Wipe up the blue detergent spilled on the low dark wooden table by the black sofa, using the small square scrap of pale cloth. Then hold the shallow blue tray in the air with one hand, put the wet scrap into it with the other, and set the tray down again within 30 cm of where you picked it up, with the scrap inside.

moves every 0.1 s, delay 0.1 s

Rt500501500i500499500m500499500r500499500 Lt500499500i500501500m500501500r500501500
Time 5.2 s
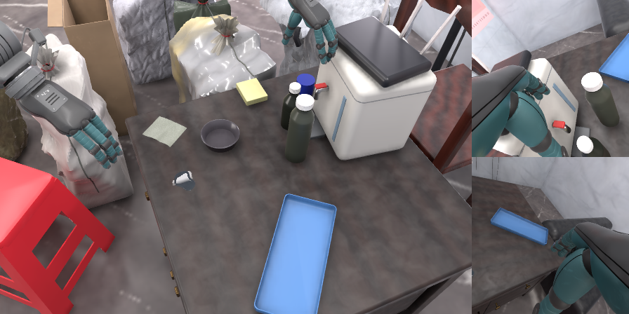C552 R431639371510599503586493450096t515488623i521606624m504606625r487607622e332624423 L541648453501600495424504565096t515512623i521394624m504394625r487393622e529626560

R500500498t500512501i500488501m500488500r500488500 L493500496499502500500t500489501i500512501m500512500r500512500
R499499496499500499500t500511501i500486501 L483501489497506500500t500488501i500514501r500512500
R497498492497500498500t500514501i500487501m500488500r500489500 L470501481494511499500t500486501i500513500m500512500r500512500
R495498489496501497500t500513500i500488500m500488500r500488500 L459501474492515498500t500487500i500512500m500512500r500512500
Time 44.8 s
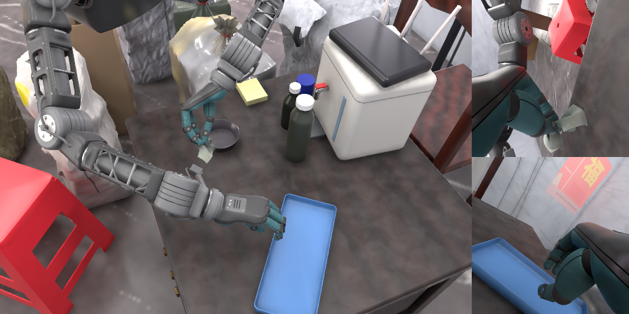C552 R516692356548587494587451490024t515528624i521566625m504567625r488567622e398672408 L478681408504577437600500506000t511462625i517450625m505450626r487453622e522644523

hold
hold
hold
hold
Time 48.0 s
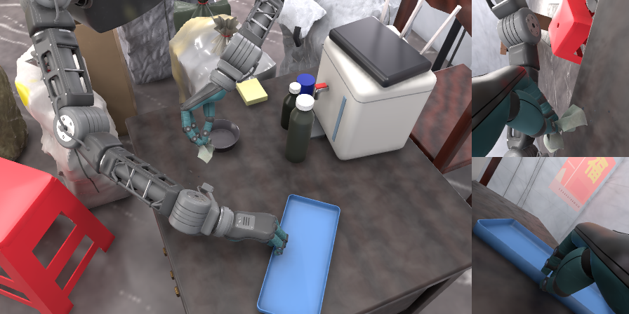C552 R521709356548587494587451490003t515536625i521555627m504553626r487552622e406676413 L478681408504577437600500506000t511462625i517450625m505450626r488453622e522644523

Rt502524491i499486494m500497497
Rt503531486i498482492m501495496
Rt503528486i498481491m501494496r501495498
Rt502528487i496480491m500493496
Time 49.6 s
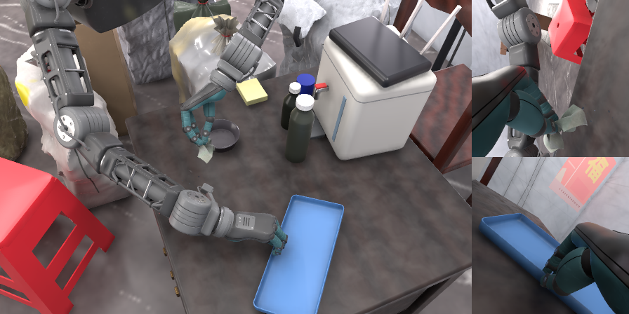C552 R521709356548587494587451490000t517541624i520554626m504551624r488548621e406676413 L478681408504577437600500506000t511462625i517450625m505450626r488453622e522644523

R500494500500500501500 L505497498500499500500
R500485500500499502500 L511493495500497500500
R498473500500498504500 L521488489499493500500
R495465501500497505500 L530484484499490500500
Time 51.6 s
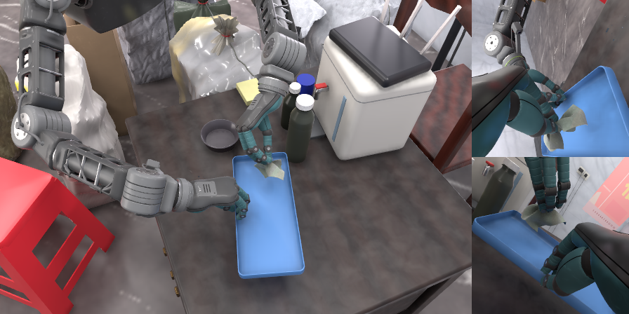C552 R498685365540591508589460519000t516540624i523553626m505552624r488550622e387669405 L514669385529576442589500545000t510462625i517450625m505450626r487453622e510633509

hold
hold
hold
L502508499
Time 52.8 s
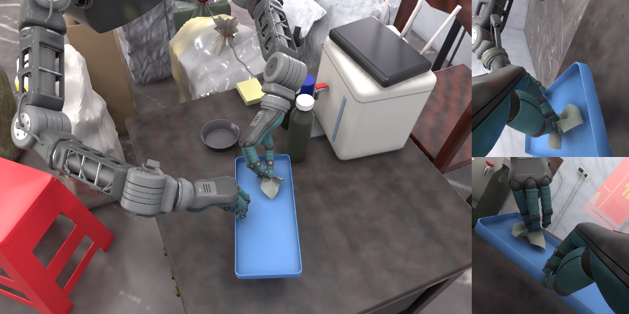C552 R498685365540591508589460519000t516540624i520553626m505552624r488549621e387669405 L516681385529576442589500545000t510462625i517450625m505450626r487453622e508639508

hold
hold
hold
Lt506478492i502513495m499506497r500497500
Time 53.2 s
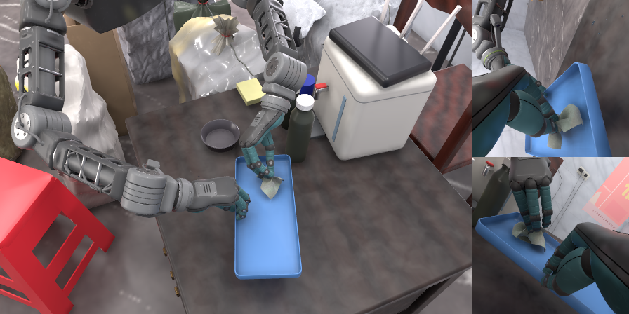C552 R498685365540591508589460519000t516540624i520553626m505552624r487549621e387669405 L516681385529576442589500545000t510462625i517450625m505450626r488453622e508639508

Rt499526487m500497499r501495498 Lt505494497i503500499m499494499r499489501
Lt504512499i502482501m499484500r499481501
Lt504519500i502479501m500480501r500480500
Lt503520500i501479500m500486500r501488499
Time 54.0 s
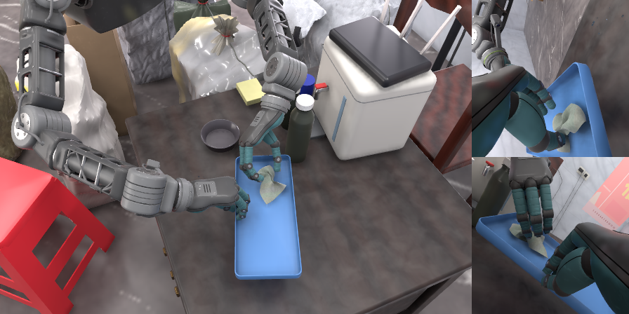C552 R498685365540591508589460519000t515540624i520553626m504552625r487549621e387669405 L516681385529576442589500545039t516481624i521427626m504427625r487427621e508639508

hold
hold
hold
L500493500
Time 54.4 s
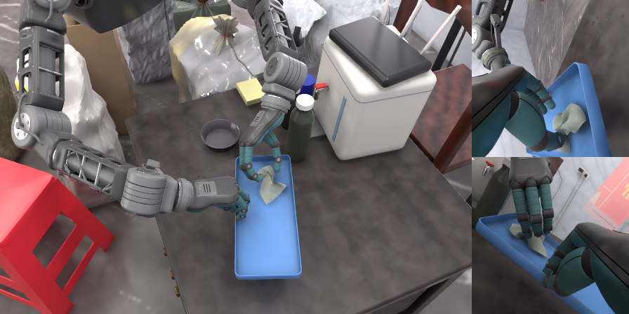C552 R498685365540591508589460519000t515540624i520553626m504552625r487549621e387669405 L516681385529576442589500545038t515480624i521427625m504427625r487426622e508639508

L500486501
R501501499500500501500 L498476504
R501502499500500502500 L497472508e516485510
R501507500501500502500 L494472515500501500500e523484518
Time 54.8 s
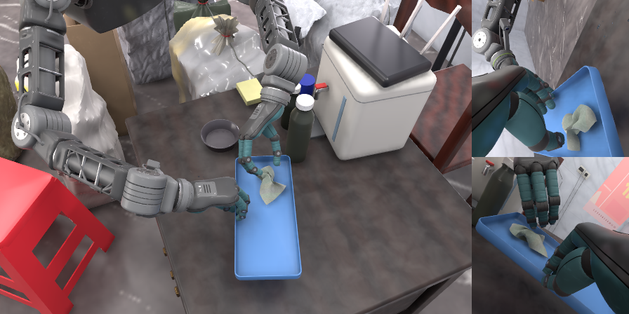C552 R498685364539592508590460519000t515540624i520553626m504552625r487549621e388669404 L515674386529576442589500545038t515480624i521427625m504427625r487426622e510637509

R500513501501500503500t498525488r501494497 L492477522500502500500e527487522
R500524501501500503500 L488486529501502501500e529491529
R500531501 L487493531501502501500
R500538501500500502500 L488499528500502501500
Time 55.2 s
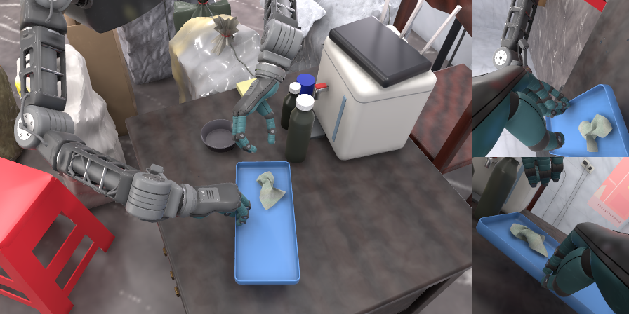C552 R498692364535593509591464519000t515540624i520553626m504552625r487548621e389669405 L511666395528576441590500543038t515480624i521427625m504426625r487426622e520631518

R499538500 L490501522500502501500
R500532499 L494502512
R499524499 L498501504500501500500
R500515499
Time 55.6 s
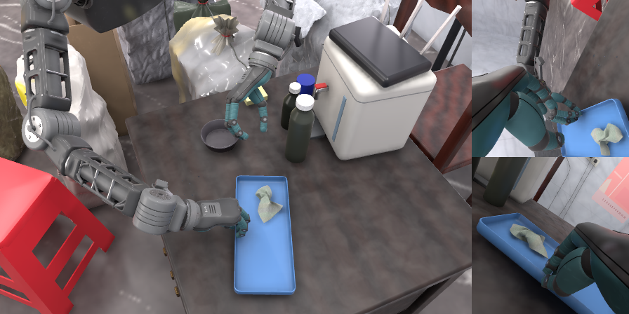C552 R498706365534594510592465519000t515540624i520553626m504552625r487548621e390673408 L508666403527576441591500541038t515480624i521427625m504427625r487426622e527631527

R500509499
hold
R500501500
hold
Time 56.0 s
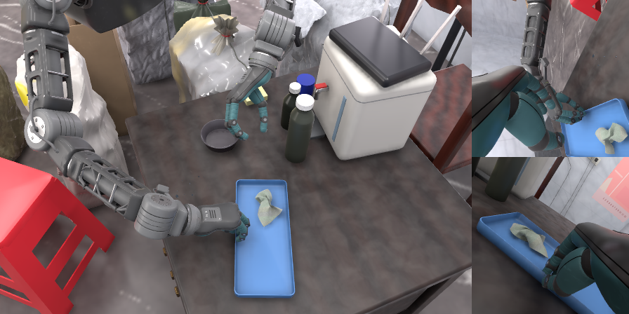C552 R498709364534594509592465519000t514541624i520554626m504552625r487548621e391675409 L508666402527576440591500541038t515480624i521427625m504426625r487426622e527631527

hold
hold
hold
Rt499513495i500488495m500498499r501497498
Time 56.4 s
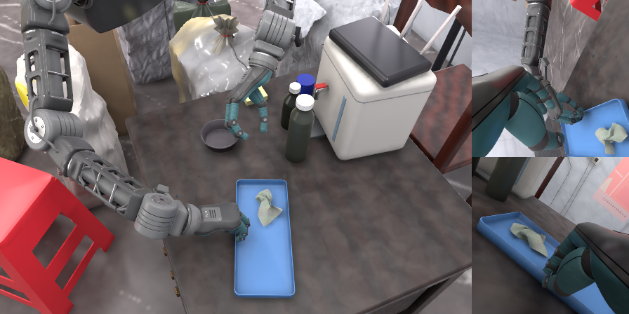C552 R498710364534594509592465519000t514541624i520554626m504552625r487548621e391675409 L508666402527576440591500541038t515480624i521427625m504426625r487426622e527631527

Rt500501500i500499500m500499500r500499500
Rt500498500i500502500m500502500r500502500
Rt500496500i500504500m500504500r500504500
Rt500490500i500511499m500507499r499514499
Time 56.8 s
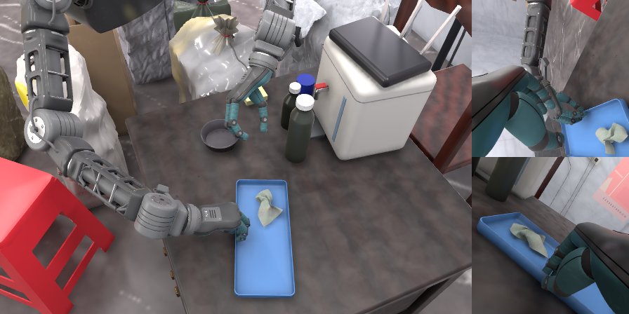C552 R498709364534594509592465519001t514539624i520556626m504554625r486550622e391675409 L508666402527576440591500541038t515480624i521427625m504426625r487426622e527631527

Rt500485500i500514499m500512500r500518500
Rt500490500i501510499m500511500r501513500
Ri501503500r501507500
Rt501500500r501502500
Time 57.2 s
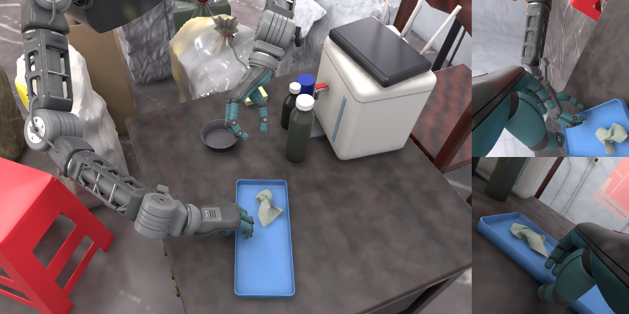C552 R498710364534594509592465519026t514526624i520569625m504566625r487567621e391675409 L508666402527576440591500541038t515480624i521427625m504427625r487426622e527631527

hold
R500497500
R500492500
R498480500501499499500
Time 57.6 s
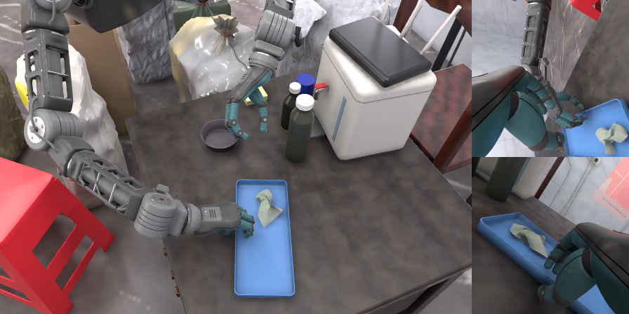C552 R498709364534594509592465519026t515526624i521568626m504567625r487568621e391675409 L508666402527576440591500541038t515480624i521427625m504426625r487426622e527631527

R495467499501499498500
R488461499501499494500
R477465499502498490500
R469472499503497486500e467503503 L499500500
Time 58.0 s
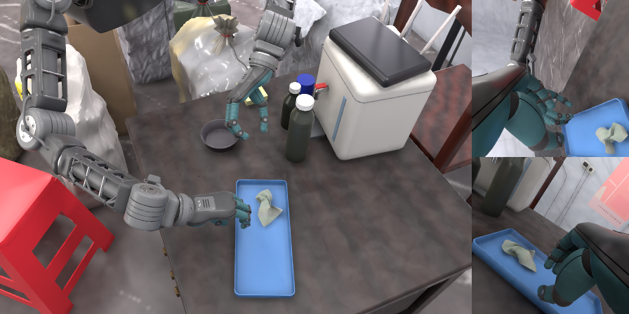C552 R495696364539591511589460520026t515526624i521568626m504567625r487568621e388672407 L508666402527576440591500541038t515480624i521427625m504426625r487426622e527631527

R466476499503497485500
R469481499503497486500
R476486499502498489500
R486491500501499493500
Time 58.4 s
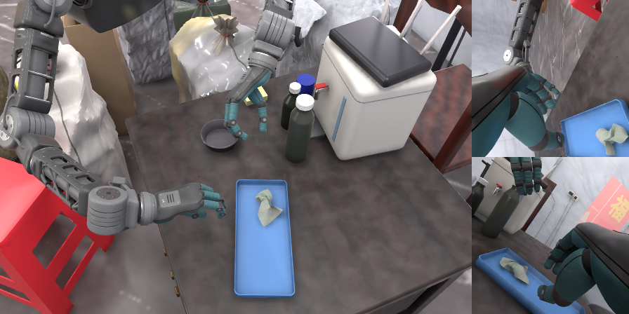C552 R482686364555582516579442521026t515526624i521568626m504567625r487568621e375674409 L508666402526576440591500541038t515480624i521427625m504426625r487426622e527631527

R495495500501499496500
R499499500
hold
hold
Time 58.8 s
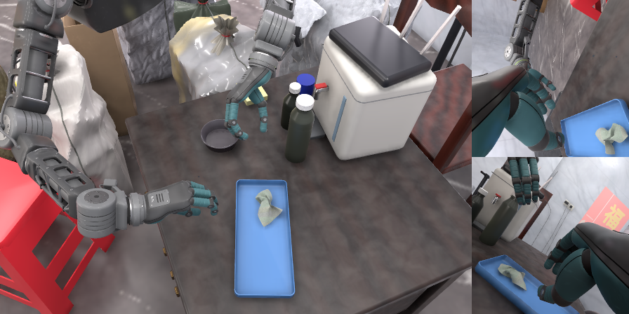C552 R480684364560579517575438522026t515526624i521568626m504567625r487568621e372676410 L508666402527576440591500541038t515480624i521427625m504427625r487426622e527631527

hold
hold
hold
hold
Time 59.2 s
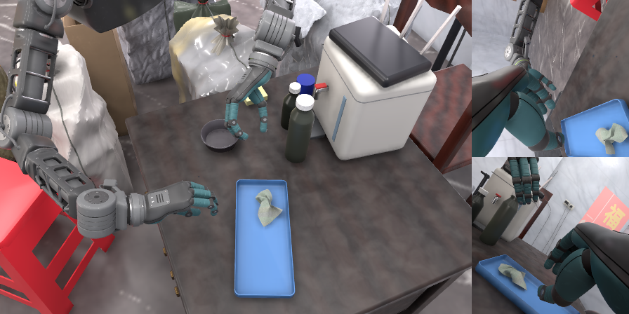C552 R480685364559579517576438522026t515526624i521568626m504567625r487568621e372676410 L508666402527576440591500541038t515480624i521427625m504426625r487426622e527631527

hold
hold
hold
hold
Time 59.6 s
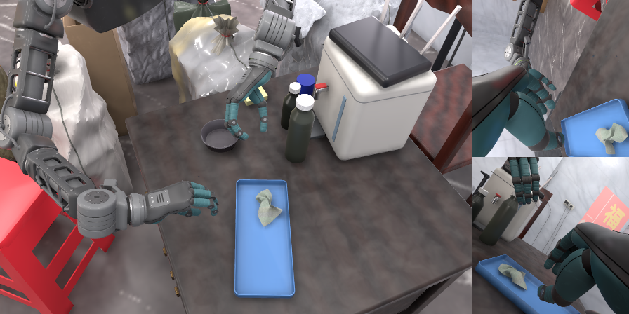C552 R480685364559579517576438522026t515526624i521568626m504567625r487568621e372676410 L508666402527576440591500541038t515480624i521427625m504426625r487426622e527631527

hold
hold
hold
hold
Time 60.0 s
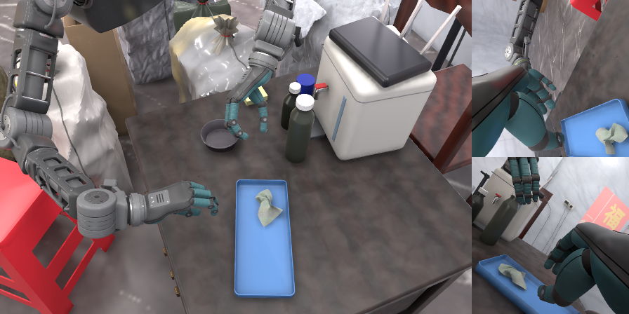C552 R480685364559579517576438522026t515526624i521568626m504567625r487568621e372676410 L508666402527576440591500541038t515480624i521427625m504426625r487426622e527631527

hold
hold
hold
hold
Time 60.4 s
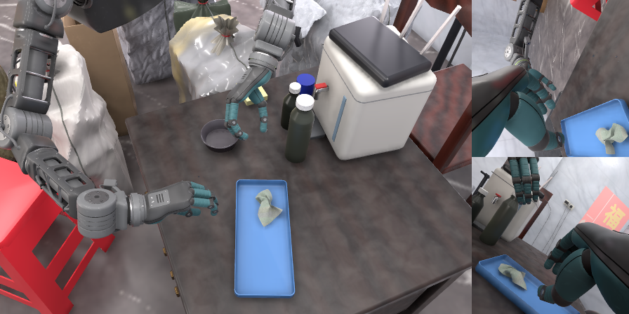C552 R480685364559579517576438522026t515526624i521568626m504567625r487568621e372676410 L508666402527576440591500541038t515480624i521427625m504426625r487426622e527631527

done
